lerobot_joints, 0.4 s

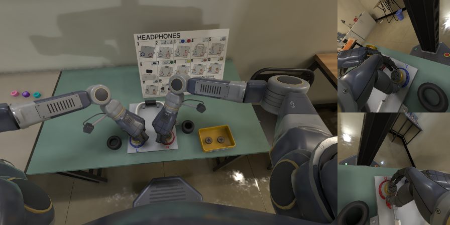R joints 26 67 -101 83 105 -74 -90, 343 -20 848, 0 0 -100, -80 60 0, 45, tips 15 17 124, 24 77 125, 6 77 125, -10 41 63, -21 39 58. L joints 48 75 -114 95 112 -60 -87, 342 113 849, 0 1 -100, 54 84 0, 46, tips 15 -16 124, 24 -77 125, 6 -77 125, -10 -41 64, -22 -40 58. Torso joints 611. Base. Head -5 60. Camera 101 -6 1455, 50 -4 -87, -9 -100 0
{"right_j1.pos": 25.6, "right_j2.pos": 66.6, "right_j3.pos": -101.2, "right_j4.pos": 83.4, "right_j5.pos": 105.5, "right_j6.pos": -73.8, "right_j7.pos": -90.1, "right_grip.pos": 47, "right_thumb_x.pos": 15.2, "right_thumb_y.pos": 16.8, "right_thumb_z.pos": 124.0, "right_index_x.pos": 24.2, "right_index_y.pos": 76.9, "right_index_z.pos": 125.2, "right_middle_x.pos": 6.5, "right_middle_y.pos": 76.8, "right_middle_z.pos": 124.8, "right_ring_x.pos": -10.1, "right_ring_y.pos": 41.4, "right_ring_z.pos": 62.6, "right_little_x.pos": -21.2, "right_little_y.pos": 39.0, "right_little_z.pos": 58.1, "left_j1.pos": 47.5, "left_j2.pos": 75.3, "left_j3.pos": -114.0, "left_j4.pos": 95.0, "left_j5.pos": 111.8, "left_j6.pos": -60.1, "left_j7.pos": -86.6, "left_grip.pos": 48, "left_thumb_x.pos": 15.1, "left_thumb_y.pos": -16.1, "left_thumb_z.pos": 124.3, "left_index_x.pos": 23.9, "left_index_y.pos": -77.2, "left_index_z.pos": 125.2, "left_middle_x.pos": 6.2, "left_middle_y.pos": -77.1, "left_middle_z.pos": 125.5, "left_ring_x.pos": -10.1, "left_ring_y.pos": -41.2, "left_ring_z.pos": 64.3, "left_little_x.pos": -21.9, "left_little_y.pos": -39.5, "left_little_z.pos": 57.9, "t1.pos": 611.1, "forward.pos": 0.0, "left.pos": 0.0, "turn_left.pos": 0.0, "pan.pos": -5.1, "tilt.pos": 59.9}

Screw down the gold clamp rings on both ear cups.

{"right_j1.pos": 8.7, "right_j2.pos": 70.2, "right_j3.pos": -100.7, "right_j4.pos": 71.6, "right_j5.pos": 106.7, "right_j6.pos": -92.4, "right_j7.pos": -120.7, "right_grip.pos": 48, "right_thumb_x.pos": 15.0, "right_thumb_y.pos": 16.6, "right_thumb_z.pos": 124.0, "right_index_x.pos": 24.2, "right_index_y.pos": 77.0, "right_index_z.pos": 125.2, "right_middle_x.pos": 6.5, "right_middle_y.pos": 77.6, "right_middle_z.pos": 124.8, "right_ring_x.pos": -10.0, "right_ring_y.pos": 41.3, "right_ring_z.pos": 65.2, "right_little_x.pos": -20.7, "right_little_y.pos": 39.3, "right_little_z.pos": 59.0, "left_j1.pos": 58.0, "left_j2.pos": 79.8, "left_j3.pos": -124.4, "left_j4.pos": 109.8, "left_j5.pos": 92.0, "left_j6.pos": -30.1, "left_j7.pos": -40.4, "left_grip.pos": 48, "left_thumb_x.pos": 15.3, "left_thumb_y.pos": -16.4, "left_thumb_z.pos": 124.3, "left_index_x.pos": 23.9, "left_index_y.pos": -77.3, "left_index_z.pos": 125.2, "left_middle_x.pos": 6.2, "left_middle_y.pos": -77.2, "left_middle_z.pos": 125.4, "left_ring_x.pos": -10.1, "left_ring_y.pos": -40.2, "left_ring_z.pos": 65.3, "left_little_x.pos": -21.1, "left_little_y.pos": -39.7, "left_little_z.pos": 58.8, "t1.pos": 610.6, "forward.pos": 0.0, "left.pos": 0.0, "turn_left.pos": 0.0, "pan.pos": -5.1, "tilt.pos": 59.8}
